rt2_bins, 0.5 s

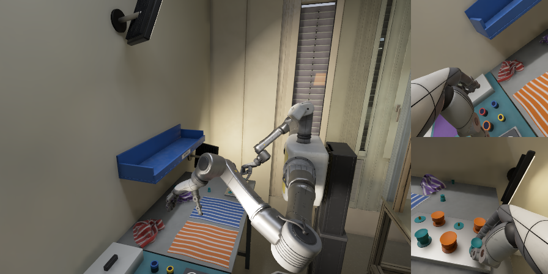R 401 -410 44, 12 45 -88, 98 -17 5, 7, tips 16 35 134, 18 67 136, 7 49 68, -11 46 60. L 489 464 316, 0 0 -100, -100 0 0, 104, tips 9 10 133, 25 -112 135, 7 -113 135, -11 -113 131. Base. Camera 159 1179 831, 31 -91 -28, -95 -32 -1

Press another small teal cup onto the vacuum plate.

0 128 128 127 128 128 128 226 126 113 131 126 143 132 128 128 128 128 128 128 128 128 128 128 128 128 0 128 128 128 128 128 128 128 128 128 128 128 128 128 128 128
